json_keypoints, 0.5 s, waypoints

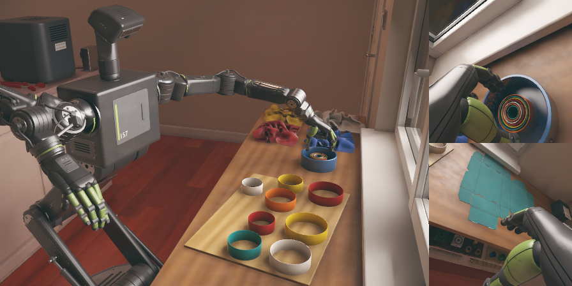R 300 -410 236, 0 0 -100, 100 0 0, 96, tips 15 -12 123, 21 106 124, 4 106 125, -13 107 122, -28 104 102. L 543 567 76, 0 0 -100, -87 -49 0, 76, tips 15 -1 124, 24 -92 126, 6 -93 126, -10 -40 66, -21 -39 60. Base. Camera 949 -957 728, -46 80 -38, 87 50 -1
{"right": {"points": [300.1, -410.6, 356.1, 242.0, -410.5, 236.1, 358.0, -410.5, 236.0], "thumb": [14.9, -12.0, 123.1], "index": [21.1, 105.6, 124.2], "middle": [3.9, 106.3, 125.3], "ring": [-12.5, 106.7, 121.6], "little": [-28.2, 104.3, 102.2]}, "left": {"points": [542.6, 566.9, 196.3, 500.7, 543.9, 76.3, 584.4, 590.5, 76.3], "thumb": [14.5, -1.3, 124.5], "index": [23.7, -91.6, 125.8], "middle": [6.4, -92.5, 125.8], "ring": [-9.9, -40.4, 66.0], "little": [-21.5, -39.2, 59.6]}, "base": [0.0, 0.0, 0.000]}

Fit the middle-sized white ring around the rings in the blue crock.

{"right": {"points": [299.7, -410.8, 356.1, 241.7, -410.7, 236.2, 357.7, -410.7, 236.1]}, "left": {"points": [476.2, 403.0, 211.5, 430.4, 373.9, 91.8, 521.5, 430.8, 91.3], "thumb": [14.5, 4.6, 124.5], "index": [23.7, -97.4, 125.8], "middle": [6.4, -98.4, 125.8], "ring": [-10.0, -40.3, 65.1], "little": [-21.1, -39.2, 59.5]}, "base": [-0.1, 0.0, 0.000]}
